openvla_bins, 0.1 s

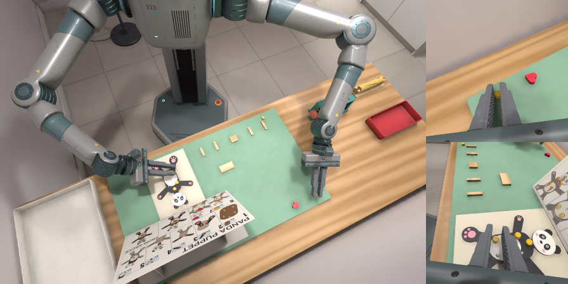R -165 112 979, 72 16 68, 16 91 -38, 19. L 406 202 961, 1 97 24, -100 1 -2, 13. Base. Camera 1005, 1 -39 -92

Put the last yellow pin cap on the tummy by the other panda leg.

139 119 127 128 126 125 59 113 125 124 128 132 138 1 128 128 128
